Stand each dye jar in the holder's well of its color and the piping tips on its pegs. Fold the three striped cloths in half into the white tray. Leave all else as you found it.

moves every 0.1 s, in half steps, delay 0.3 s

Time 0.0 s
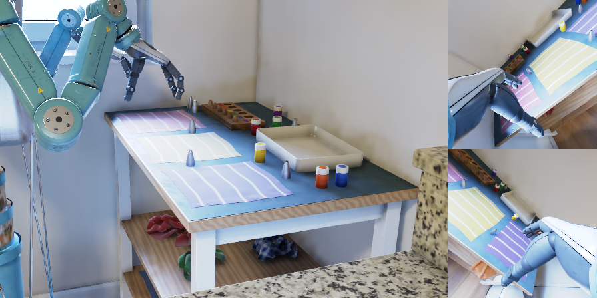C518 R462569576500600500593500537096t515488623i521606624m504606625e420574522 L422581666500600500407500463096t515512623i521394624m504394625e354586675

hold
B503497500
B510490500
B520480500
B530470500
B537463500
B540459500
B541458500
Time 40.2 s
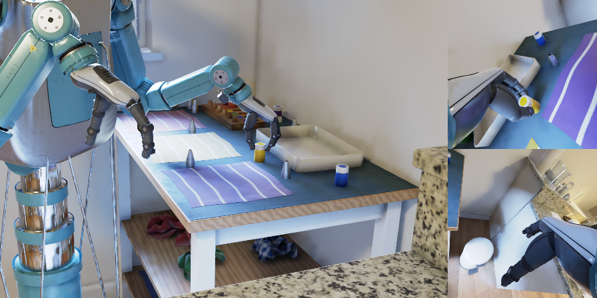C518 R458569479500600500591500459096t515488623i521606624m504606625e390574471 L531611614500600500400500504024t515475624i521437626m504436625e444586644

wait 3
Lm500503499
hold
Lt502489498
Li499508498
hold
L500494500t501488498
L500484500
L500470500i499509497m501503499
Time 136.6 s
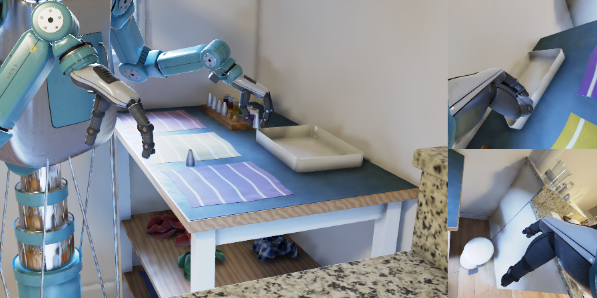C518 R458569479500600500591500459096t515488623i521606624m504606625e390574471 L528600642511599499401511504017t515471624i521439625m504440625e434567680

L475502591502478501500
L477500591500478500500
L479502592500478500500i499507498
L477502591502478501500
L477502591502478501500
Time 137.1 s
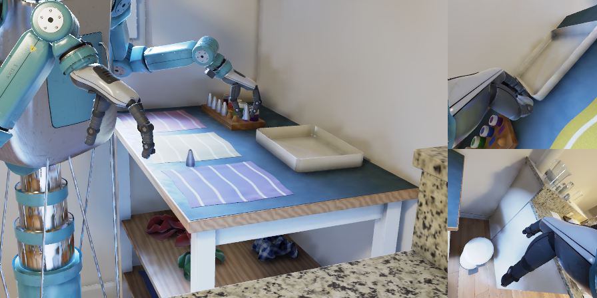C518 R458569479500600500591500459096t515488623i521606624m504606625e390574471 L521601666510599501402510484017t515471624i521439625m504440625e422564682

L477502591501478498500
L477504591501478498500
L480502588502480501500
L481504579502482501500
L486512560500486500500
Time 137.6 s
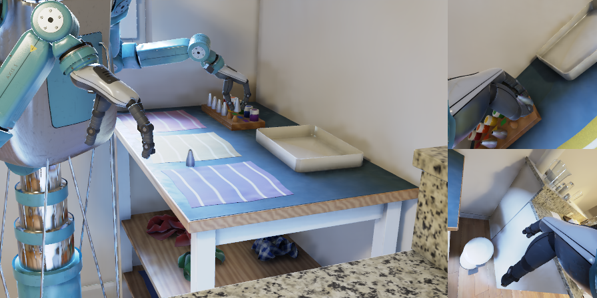C518 R458569479500600500591500459096t515488623i521606624m504606625e390574471 L515601691510599503407511465017t515471624i521439625m504440625e415562682

L489522541500490500500
L495522521
L500518507
L500510500
hold
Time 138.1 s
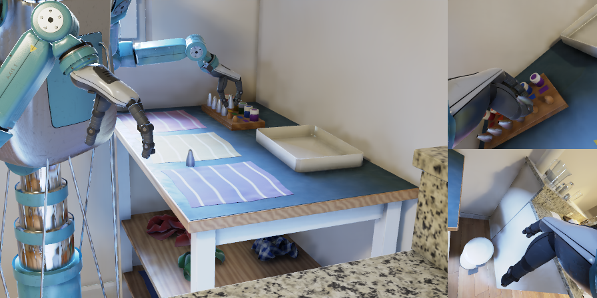C518 R458569479500600500591500459096t515488623i521606624m504606625e390574471 L511604707509600504412510453017t515471624i521439625m504440625e414562683

hold
L500500500500498500500
hold
hold
L500504500
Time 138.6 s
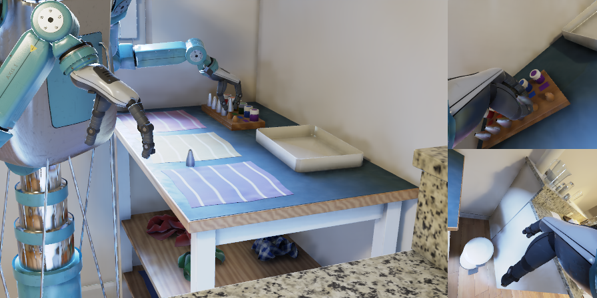C518 R458569479500600500591500459096t515488623i521606624m504606625e390574471 L511606707509599505412510453017t515471624i521439625m504440625e414563682

L500508500
L500512500
L502512501
L502514501
L500514500
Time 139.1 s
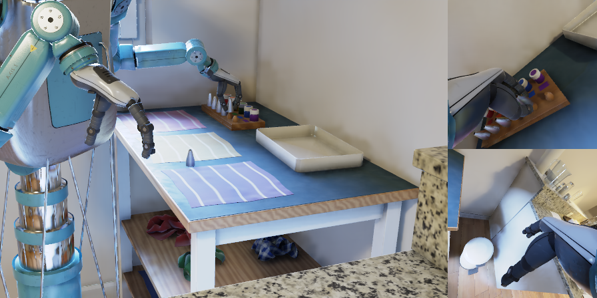C518 R458569479500600500591500459096t515488623i521606624m504606625e390574471 L511607707509600505413510452017t515471624i521439625m504440625e414563682

L498514499
L500512500
L500512500
L500510500
L500506500
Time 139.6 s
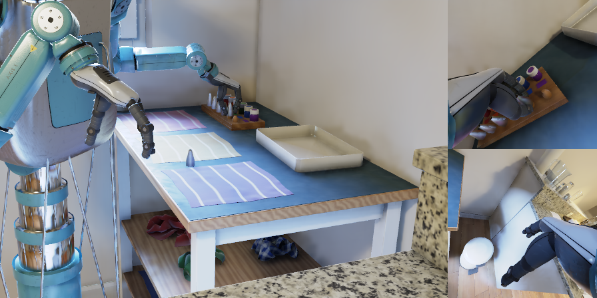C518 R458569479500600500591500459096t515488623i521606624m504606625e390574471 L511611707509600505413510452017t515471624i521439625m504440625e414564681

hold
hold
Lt500493498i500505498m501502499
Lt500498500i500502500m500501500
Lt500501500i500499500m500499500
Lt500501500i500498500m500499500
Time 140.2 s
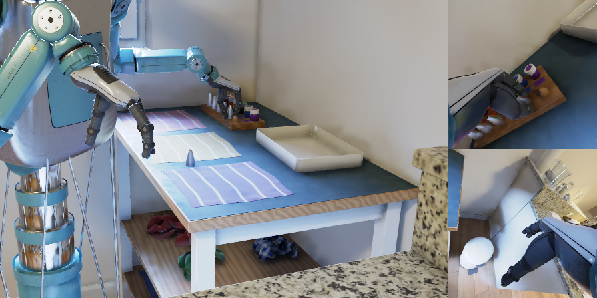C518 R458569479500600500591500459096t515488623i521606624m504606625e390574471 L512613707509599505413510452017t515471624i521439625m504440625e414565680

Lt500501500i500498500m500498500
Lt500502500i500497500m500497500
Lt500505500i500493500m500493500
Lt500506500i500492500m500491500
Lt500503500
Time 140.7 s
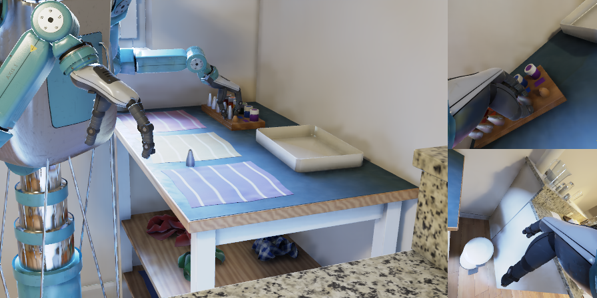C518 R458569479500600500591500459096t515488623i521606624m504606625e390574471 L511613707509599505413510452021t515473624i521437626m504438626e414565680

hold
hold
hold
hold
hold
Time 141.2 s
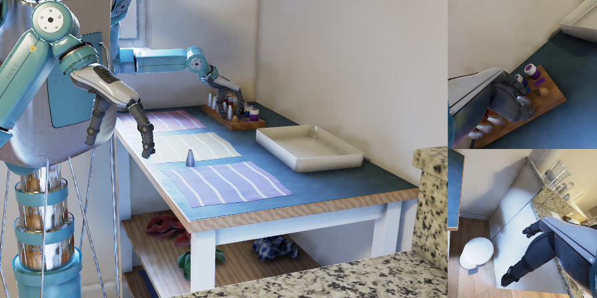C518 R458569479500600500591500459096t515488623i521606624m504606625e390574471 L511612707509599505413510452035t515478624i521428626m504428626e414565680

L500494500
L500486500
L500470500
L500458500
L501450496
L500450486
L498466460
L498486431e492508490
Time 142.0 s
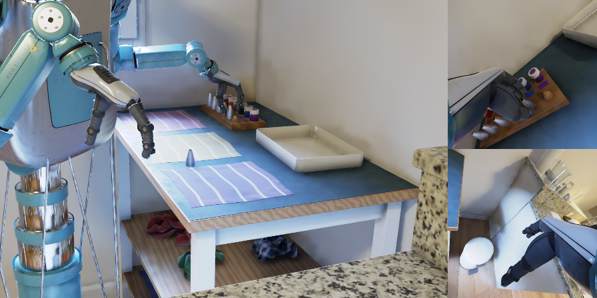C518 R458569479500600500591500459096t515488623i521606624m504606625e390574471 L511606707509599505413510452035t515478624i521428626m504428626e414562682

L498498414
L499502408
L498504407
L498502407
L498502407
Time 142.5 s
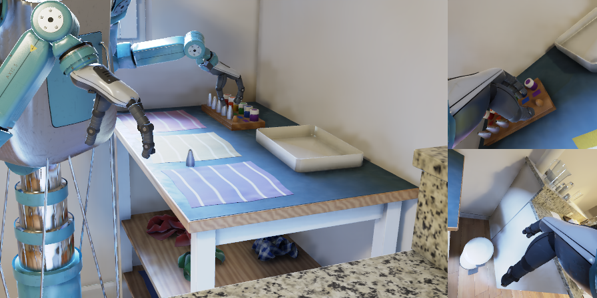C518 R458569479500600500591500459096t515488623i521606624m504606625e390574471 L511600695509599505413510452035t515478624i521428626m504428626e413564681

L498502407
L498502407
L498500407
L495502407e526526472
L492502408
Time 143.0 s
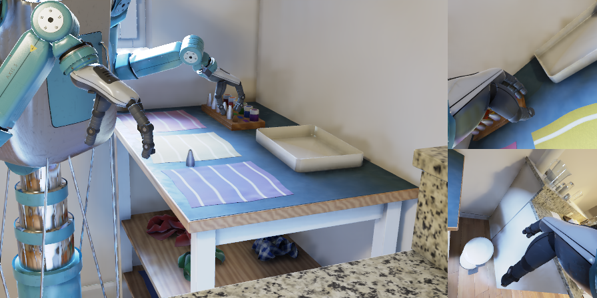C518 R458569479500600500591500459096t515488623i521606624m504606625e390574471 L510600668509599505413510452035t515478624i521428626m504428626e416573671

L489504408
L485504408t500501500i500499500m500499500
L478504411
L473506412500500500500
L466508414e501520452
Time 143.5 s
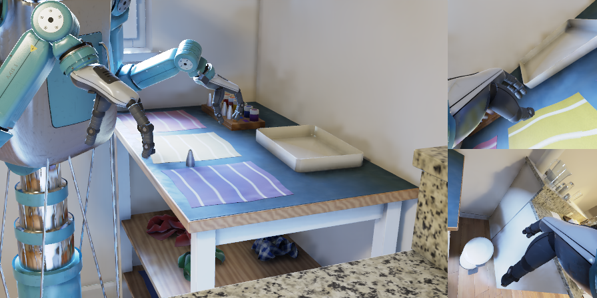C518 R458569479500600500591500459096t515488623i521606624m504606625e390574471 L508601643509599505413510452035t515478624i521428626m504428626e422581661

L456508418500498500500t500501500i500499500m500499500e492516454
L449508425e481512456
L443510428499498502500t500502500i500498499m500498499e471510457
L440512431499498502500e467506459
L441514434i500499500m500499500e466504460
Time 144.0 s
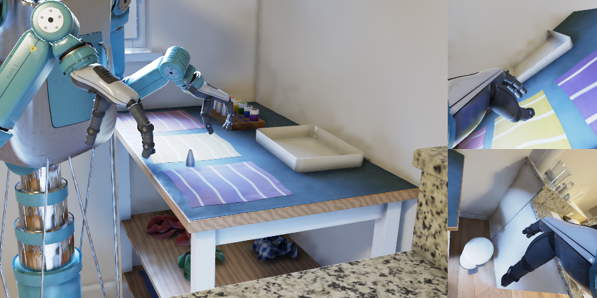C518 R458569479500600500591500459096t515488623i521606624m504606625e390574471 L499603621510599505413511451037t515479624i521427626m504427626e420586649

L452526449499498502500e467500473
L469540464e473496487
L483546482e480494501
L494546494500500500500
L500536500
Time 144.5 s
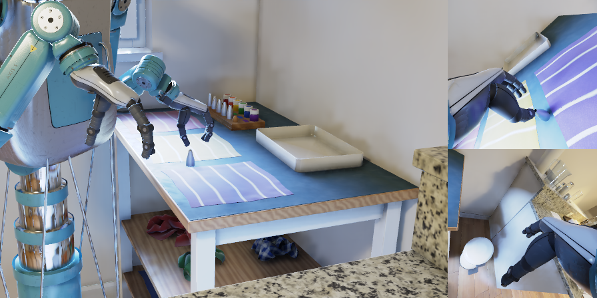C518 R458569479500600500591500459096t515488623i521606624m504606625e390574471 L485607605509599505414511450040t515481624i521425625m504425625e412586641

L500526500
L500518500e505498511
L500514500e512500515
Le509500511
L500502500
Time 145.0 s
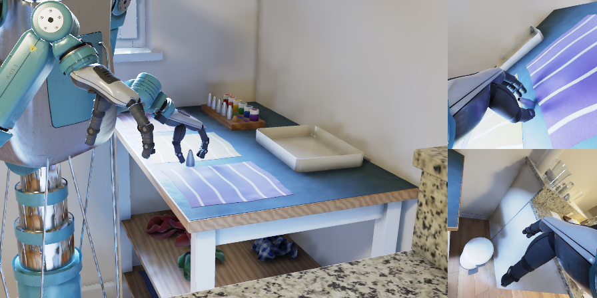C518 R458569479500600500591500459096t515488623i521606624m504606625e390574471 L484616603509599505414510450040t515481624i521425625m504425625e410585642

hold
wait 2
Lt500495500i500505500m500505500
hold
Lt500495500i500505500m500505500
Lt500496500i500505500m500505500
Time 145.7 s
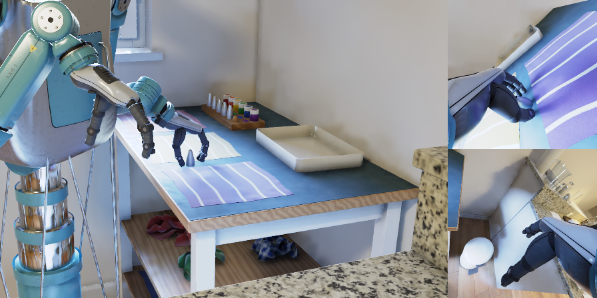C518 R458569479500600500591500459096t515488623i521606624m504606625e390574471 L484618603509599505414510450040t515481624i521426625m504425625e411585644

Lt500496500i500505500m500505500
Lt500496500i500505500m500506500
Lt500496500i500505500m500506500
Lt500496500i500505500m500506500
Lt500501500i500505500m500501500
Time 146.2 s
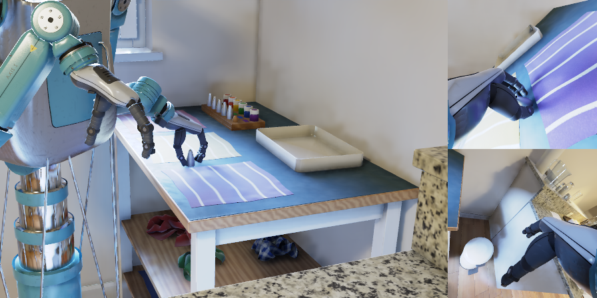C518 R458569479500600500591500459096t515488623i521606624m504606625e390574471 L484618603509599505414510450024t515473624i521434625m504434626e411585644

Lt500499500i500502500m500502499
Lt500495499i500502499m500503499
Lt501490497i500504498m500504498
Lt501491498
Lt501491498
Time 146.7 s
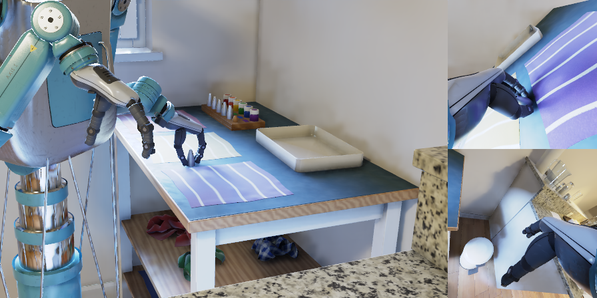C518 R458569479500600500591500459096t515488623i521606624m504606625e390574471 L484618603509599505414510450019t515473625i521439626m504438626e411585644

hold
Lt500492498m501504499
hold
hold
L500494500
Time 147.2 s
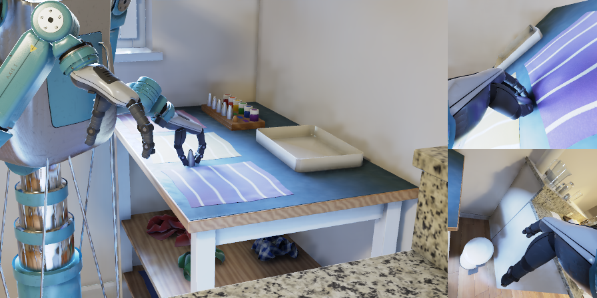C518 R458569479500600500591500459096t515488623i521606624m504606625e390574471 L484618603509599505414510450017t516471624i522439625m504438625e411585644

L502486501
L502472504
L507462512
L520464531
L535472552500502500500
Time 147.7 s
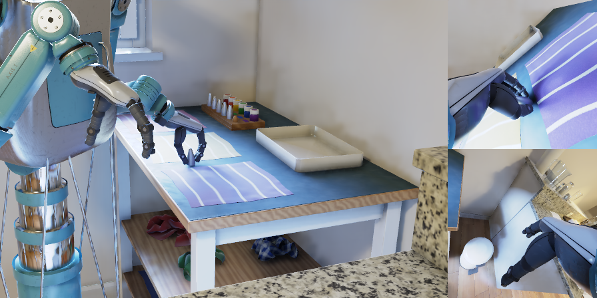C518 R458569479500600500591500459096t515488623i521606624m504606625e390574471 L484617603509599505414510450017t515471624i522439625m504438626e412585644

L544480568e525490548
L546484575500502500500e525486556
L549486578e523482556
L547486580501502498500e518480556
L544488582501502498500e512476554
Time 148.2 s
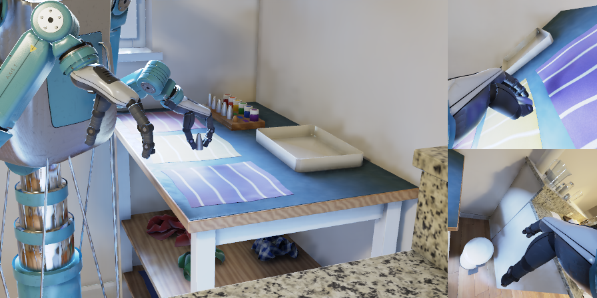C518 R458569479500600500591500459096t515488623i521606624m504606625e390574471 L491608615509599505414510451017t515471624i522439625m504438626e417584652

L538488583e506472552
L534490586500502500500t500491498i499505499
L531492586t500492498i499504499
L527494588t500491498
L525494589t501490498i500505499
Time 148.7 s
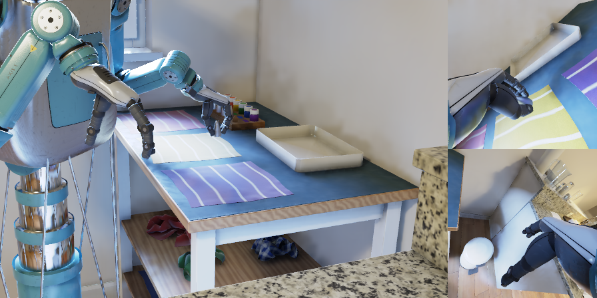C518 R458569479500600500591500459096t515488623i521606624m504606625e390574471 L503605637509599505413510452017t515471624i522439625m504438626e419577667

L522494589t501489497i500506498m500505498e489464541
L519494590
L518496592
L515498592
L515498592
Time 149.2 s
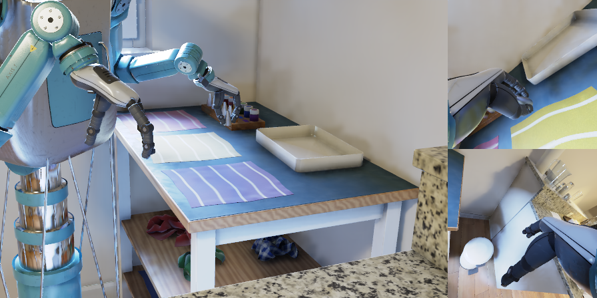C518 R458569479500600500591500459096t515488623i521606624m504606625e390574471 L510604660509600504412510453017t516471624i521439625m504438626e417568677

L514498591
L514496587e499470526
L512498578
L509506562
L506514545
